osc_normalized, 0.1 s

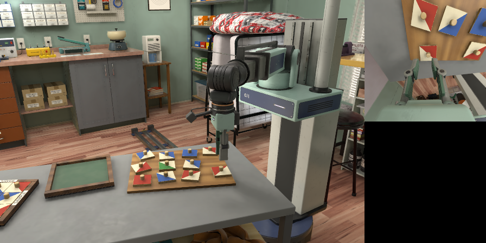R 566 310 86, 0 0 -100, -35 -94 0, 30. Base. Camera 1031 948 475, -44 -83 -34, -88 47 -3

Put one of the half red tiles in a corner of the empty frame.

[-0.003, -0.005, -0.016, 0.000, 0.000, 0.000, 0.37, 0.000, 0.000, 0.000]
